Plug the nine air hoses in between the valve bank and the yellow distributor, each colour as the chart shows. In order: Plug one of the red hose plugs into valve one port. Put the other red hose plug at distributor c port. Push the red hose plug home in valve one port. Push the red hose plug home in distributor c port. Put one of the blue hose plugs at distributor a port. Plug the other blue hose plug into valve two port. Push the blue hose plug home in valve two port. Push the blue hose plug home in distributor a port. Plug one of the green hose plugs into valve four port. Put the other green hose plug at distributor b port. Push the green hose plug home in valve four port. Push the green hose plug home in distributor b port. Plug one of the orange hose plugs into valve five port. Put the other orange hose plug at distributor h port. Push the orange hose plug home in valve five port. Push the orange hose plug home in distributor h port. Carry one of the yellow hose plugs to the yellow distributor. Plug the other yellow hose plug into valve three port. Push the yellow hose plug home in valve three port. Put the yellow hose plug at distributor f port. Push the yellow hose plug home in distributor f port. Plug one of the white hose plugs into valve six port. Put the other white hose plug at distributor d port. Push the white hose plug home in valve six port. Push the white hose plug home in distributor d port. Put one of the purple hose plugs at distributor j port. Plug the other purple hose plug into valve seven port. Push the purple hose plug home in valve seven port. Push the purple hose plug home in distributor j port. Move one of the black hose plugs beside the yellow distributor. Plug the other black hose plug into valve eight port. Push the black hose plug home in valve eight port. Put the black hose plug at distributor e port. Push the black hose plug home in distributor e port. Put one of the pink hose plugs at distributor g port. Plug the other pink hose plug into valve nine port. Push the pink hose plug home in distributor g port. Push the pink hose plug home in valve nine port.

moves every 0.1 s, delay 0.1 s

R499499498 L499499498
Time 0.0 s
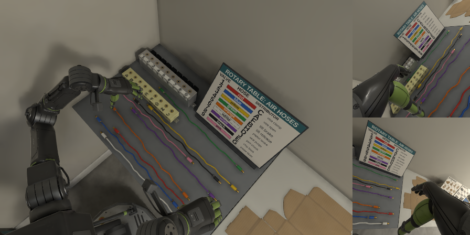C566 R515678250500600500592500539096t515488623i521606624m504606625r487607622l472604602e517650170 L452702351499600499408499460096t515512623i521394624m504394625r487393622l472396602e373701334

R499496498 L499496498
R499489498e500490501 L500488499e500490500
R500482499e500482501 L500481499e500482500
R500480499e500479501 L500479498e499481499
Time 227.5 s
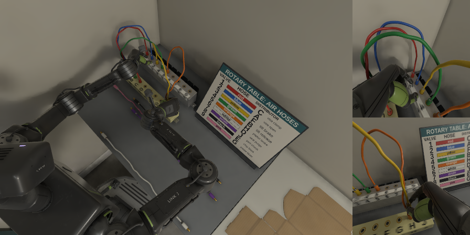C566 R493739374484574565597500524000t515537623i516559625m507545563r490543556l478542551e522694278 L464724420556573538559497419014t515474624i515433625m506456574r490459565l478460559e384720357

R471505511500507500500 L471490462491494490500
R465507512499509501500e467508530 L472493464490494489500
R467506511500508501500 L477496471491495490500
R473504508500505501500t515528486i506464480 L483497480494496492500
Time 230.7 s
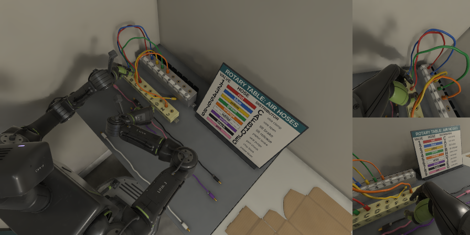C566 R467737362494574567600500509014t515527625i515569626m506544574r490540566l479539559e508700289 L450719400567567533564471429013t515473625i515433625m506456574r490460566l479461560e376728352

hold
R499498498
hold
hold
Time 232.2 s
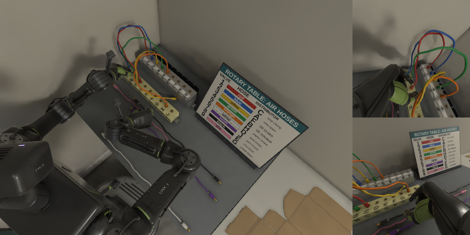C566 R467735356488576564599503515013t515527625i516567626m506544574r490540566l479539559e513699285 L449716396572562532561467428007t515468624i515435625m506456574r490460566l479461559e376729351

R517492480494487505500e533486470 L511477476498505488500t501492498i501509498m500500498r500500498l500500499
R518491480494486506500e533487465 L528482490496507494500t500503501i500499501m500500501r500500501l500500501
R517492480493485506500e529489463 L544489504493509501500t501496499i501505499m500500499r500500499l500499499
R517492481493485506500e526487462 L550494510492510505500t499507502i499495502m500500502r500500501l500500501
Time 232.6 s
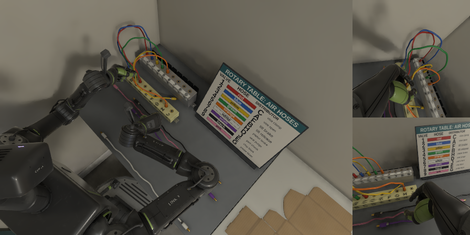C566 R473732349472579554594512532013t515527625i516567626m506544574r490540566l479539559e524695275 L458709391580556523551458425001t516464623i516440624m506456573r490460565l479461559e381729351

R517492481494486506500 L548499509493510507500i499496501
R517491481494486505500 L538510504493509510500
R516491481493485505500 L528521498494508514500e520479506
R516492484493485506500 L522527496494507515500e512477509
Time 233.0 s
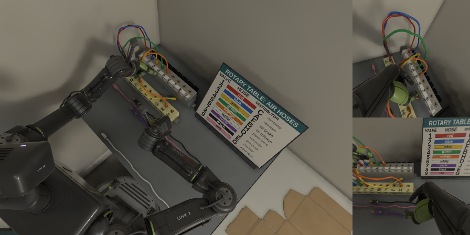C566 R481728339453581535582525552013t515527625i516567626m506544574r490540566l479539559e536688254 L479714393571570502546455423008t515470625i515437625m506456575r490460566l479461560e399716355

R517492488494486506500 L519530496494506515500e512476508
R519493492494486505500 L516534496493506515500e512477506
R520493494494485505500 L513539496491505514500e512478505
R519493495494485506500 L507544496489503511500e510485502
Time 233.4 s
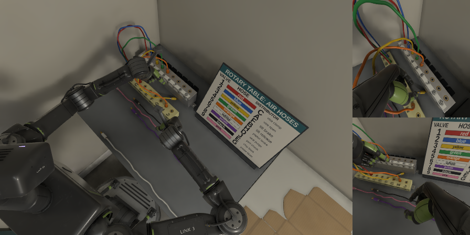C566 R490725334440579516566537565013t515527625i516567626m506544574r490540566l479539559e539684243 L487730390553584487549457424008t515470625i515437625m506456575r490460566l479461560e404706358

R517493495494486506500 L502546496488502509500e511494497
R513494496495489504500 L500538497489502507500
R509496497496492502500 L499527497492501505500
R503497498498495501500 L499513498
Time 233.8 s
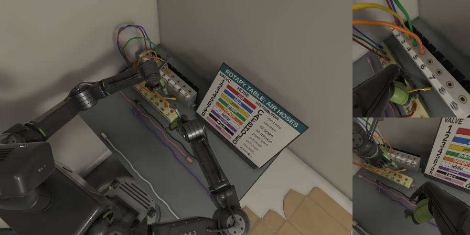C566 R496723332434575499552547572013t515527625i516567626m506544574r490540566l479539559e540683242 L488747388543586472552451430008t515470625i515437625m506456575r490460566l479461560e409705356

L498503499
R498499499 L498499499500501500500
hold
hold
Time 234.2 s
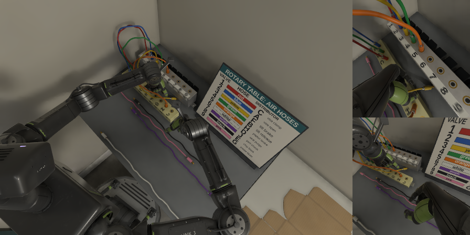C566 R496723332434575498550547573013t515527625i516567626m506544574r490540566l479539559e540683242 L488748388543586471552451430008t515470625i515437625m506456575r490460566l479461560e409706356

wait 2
R498499500
R497499500
hold
R498499500
hold
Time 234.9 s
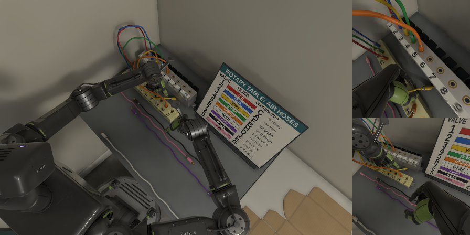C566 R496723332434575498550547573013t515527625i516567626m506544574r490540566l479539559e540683242 L488748388543586471552451430008t515470625i515437625m506456575r490460566l479461560e409705356

R499499500
L500503499500502500500
L504509499501505501500
L505513498501507501500
L504513497501507501500
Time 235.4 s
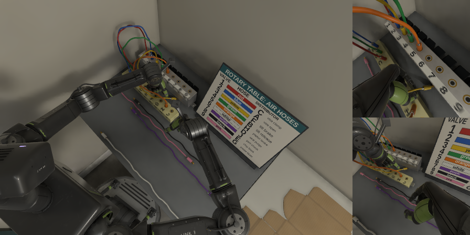C566 R496723332434575498550547573013t515527625i516567626m506544574r490540566l479539559e540683242 L489750388541586470549451428008t515470625i515437625m506456575r490460566l479461560e410706355

L501511496501505500500
L499507495
L497504496
L497502497
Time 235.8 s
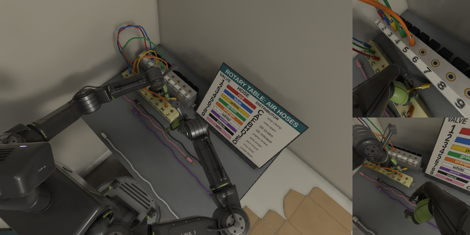C566 R496723332434575498550547573013t515527625i516567626m506544574r490540566l479539559e540683242 L490756386538587468544452424008t515470625i515437625m506456575r490460566l479461560e411708354

L497501498
hold
hold
Lt500494500i500505500
hold
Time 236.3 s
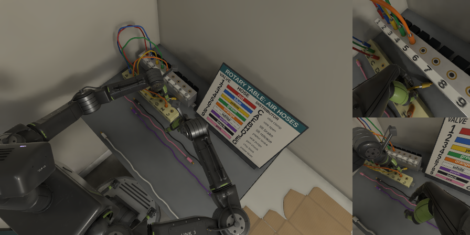C566 R496723332434575498550547573013t515527625i516567626m506544574r490540566l479539559e540683242 L490756386538587468544453424007t515469625i515437625m506456574r490460566l479461560e410708354

Lt500494500i500505500
Lt500494500i500505500
Lt500495500i500505500
Lt500494500i501506500
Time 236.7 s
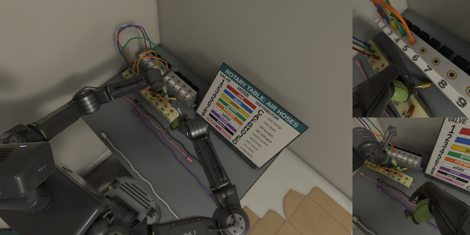C566 R496723332434575498550547573013t515527625i516567626m506544574r490540566l479539559e540683242 L490756386538587468544453424000t515462625i516443626m506456574r490460566l479461560e410708354

Lt500492499i501506499
Li501508499
Lt500493498i501506498
Lt501487495i502513495m500500498r500500498l500500499
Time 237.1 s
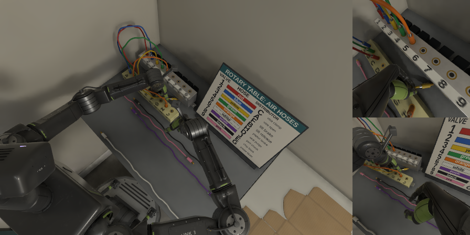C566 R496723332434575498550547573013t515527625i516567626m506544574r490540566l479539559e540683242 L490756386538587468544453424000t515463626i516446626m506456574r490460566l479461560e410708354

Lt502478492i504519493m500500497r500500497l501500497
Lt502475491i504520492m500500497
Lm500500497r500500497l501499497
Lm500500497r500500497l501499497
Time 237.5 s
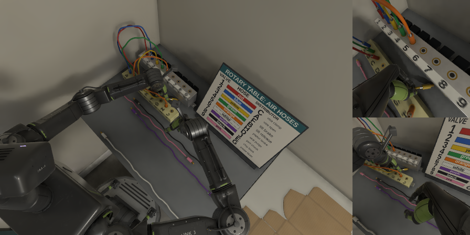C566 R496723332434575498550547573013t515527625i516567626m506544574r490540566l479539559e540683242 L490756386538587468544453424000t515463626i516447626m506456571r490460563l479461556e410708354

Lm500500497
Lm500500497r500500497l500500498
Lm500500497l500500498
L499498499m501500497r499499497l500500498
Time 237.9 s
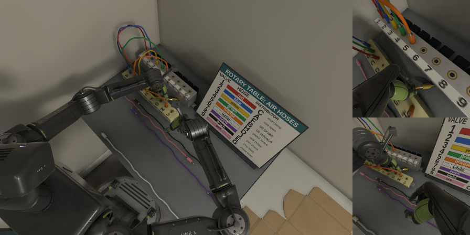C566 R496723332434575498550547573013t515527625i516567626m506544574r490540566l479539559e540683242 L490756386538587468544452424000t515463626i516447626m506456567r491460559l479460553e410708354

L499495500m501500497l500499498
L499489501501500500500i504519492m500500497
L499482500504503499500t501482494i502514495r500499498l500499499
L498475499507507498500t501486496i502511497m500499498r500499499
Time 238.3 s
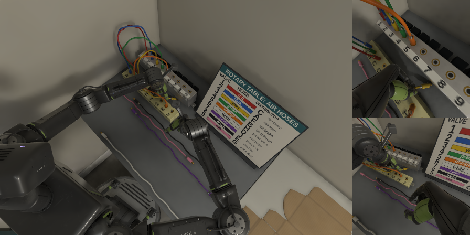C566 R496723332434575498550547573013t515527625i516567626m506544574r490540566l479539559e540683242 L490752386538587469543454422000t515462626i516446626m506456564r490459557l479459552e410707354

L497464499508510498500m500499499r500498499
L498457499506513498500m500499500
L499459499503515499500e496480510
L499465497501517500500
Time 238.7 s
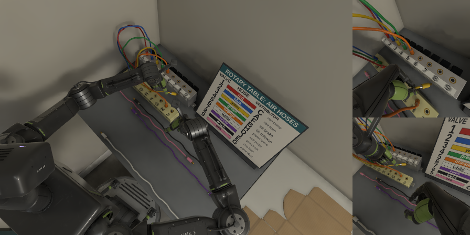C566 R496723332434575498550547573013t515527625i516567626m506544574r490540566l479539559e540683242 L490736386534589470526461412000t515463626i517447626m506455563r490457556l478459551e406702359

L498467497499517501500
L499467497499517501500
L499467497499518501500
L498469496499517501500
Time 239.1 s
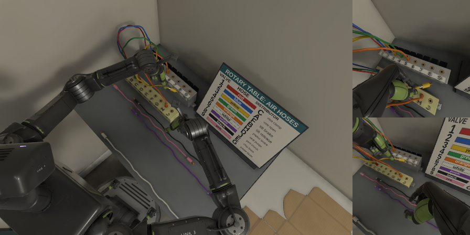C566 R496723332434575498550547573013t515527625i516567626m506544574r490540566l479539559e540683242 L489724384525589463505460408000t515463626i517447626m506455563r490457556l478459551e406696361

L497471495499517500500
L497473494500517500500
L495475493501517499500e496482505
L494477491502517498500e491482507
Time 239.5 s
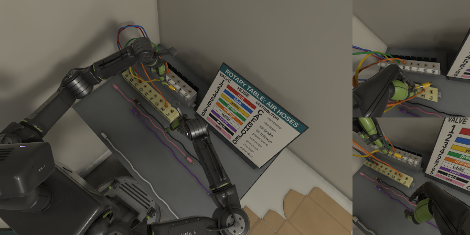C566 R496723332434575498550547573013t515527625i516567626m506544574r490540566l479539559e540683242 L488710381513589457477460411000t515463626i517447626m506455563r490457556l478459551e406687362

L493480491502517498500t501484495i502512496
L493482490502517497500t501482494i502514495
L492481490503517497500t501480493i503516494
L492482489503516497500t501478492i503517493
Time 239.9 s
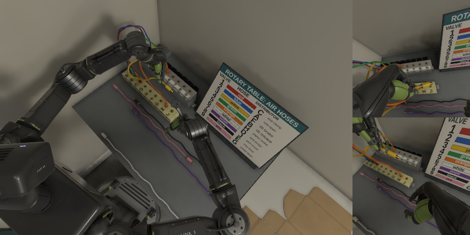C566 R496723332434575498550547573013t515527625i516567626m506544574r490540566l479539559e540683242 L485702377505591458453465419000t516463626i518448626m506455563r490457556l478459551e402683365

L493482489503516497500t501476491i502519492
L492483489503517497500t500475491i501520492l500499500
L492482488502517497500t501475491m500500499
L492482489502517497500
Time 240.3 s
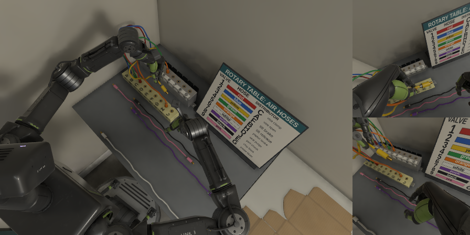C566 R496723332434575498550547573013t515527625i516567626m506544574r490540566l479539559e540683242 L483696373500592461435471430000t516463626i516447626m506455563r490457556l478458551e400682366

L493482489503517497500
L492483489503516497500
L492484488503516497500
L491485488503517497500t501476491i503520492
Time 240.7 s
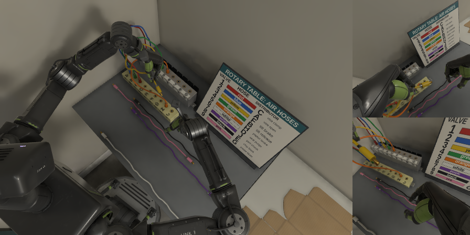C566 R496723332434575498550547573013t515527625i516567626m506544574r490540566l479539559e540683242 L479688368495594467416478450000t516462626i516447626m506455562r490457556l478458551e398680366

L491486487503517497500t501482494i503514495
L490488487504516497500t500485496i502511497
L489490486504516497500m500500501
L488491486504516497500
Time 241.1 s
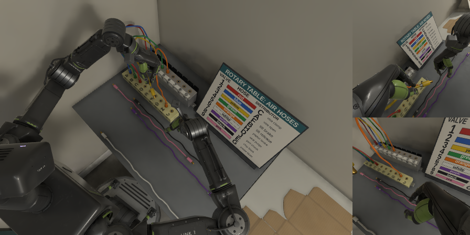C566 R496723332434575498550547573013t515527625i516567626m506544574r490540566l479539559e540683242 L475683363491596475405484473000t517462626i518446626m506455562r490457556l478458551e397679367

L487493486505516496500i500512496l500501500
L487494485505516496500e491500503
L487495484505516496500e493502502
L486495484505516496500e496504501
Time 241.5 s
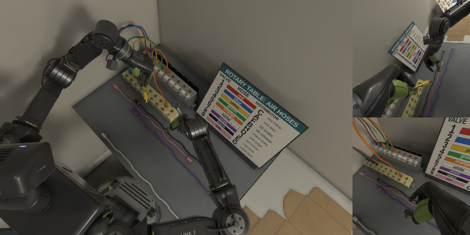C566 R496723332434575498550547572013t515527625i516567626m506544574r490540566l479539559e540683242 L470680357492599485400492496000t516462626i516446626m506455563r490457556l478459551e393680368

L487495485505516497500e496503501
L487496485506516497500e496503501
L486495484506516496500l501500500e496503501
L486495484505516496500e496501501
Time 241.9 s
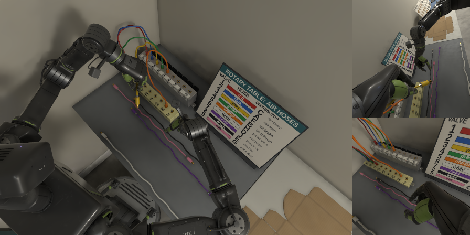C566 R496723332434575498550547573013t515527625i516567626m506544574r490540566l479539559e540683242 L465679351496600496402497520000t516462626i516446626m506455563r490457556l478459551e391682369

L486496485505515497500e496500501
L486495485505515496500e492497502
L486496485505516496500e488495503
L486496485505516497500
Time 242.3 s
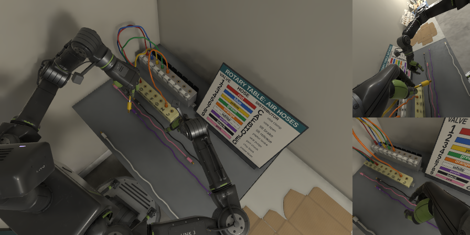C566 R496723332434575498550547573013t515527625i516567626m506544574r490540566l479539559e540683242 L459677344501600504410499543000t516462626i516446626m506455563r490457556l478459551e387681369

L486495485505516497500
L487495486505515496500
L490496489504512497500
L493498492502508498500
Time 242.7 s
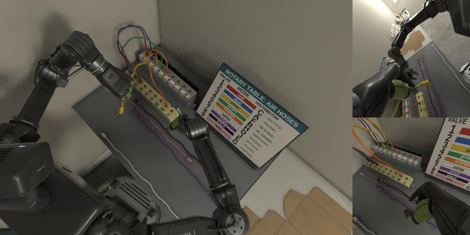C566 R496723332434575498550547573013t515527625i516567626m506544574r490540566l479539559e540683242 L455676339508599511421500562000t516462626i516446626m506455563r490457556l478459551e386681370

L496499495501504499500
hold
hold
hold
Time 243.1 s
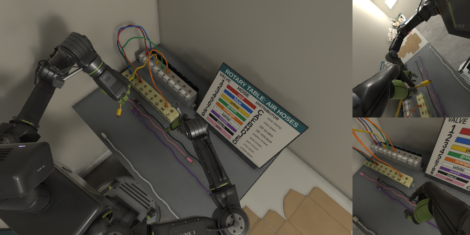C566 R496723332434575498550547573013t515527625i516567626m506544574r490540566l479539559e540683242 L454676338509599512424500564000t516462626i516446626m506455563r490457556l478459551e386681370

hold
L504499498500503497500
R499498500 L509500497501506493500
R497494502500499500500 L514502497501508490500
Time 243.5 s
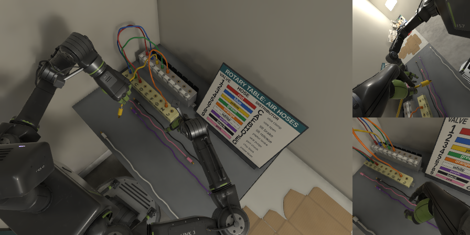C566 R496723332434575498550547573013t515527625i516567626m506544574r490540566l479539559e540683242 L456676338515598511427503568000t516462626i516446626m506455563r490457556l478459551e387683369

R495489504499498501500 L517502497501510488500
R493484506499497501500 L518503497500511487500
R493480508499496500500 L517504498500511487500
R492479509499496500500 L512506502500511487500
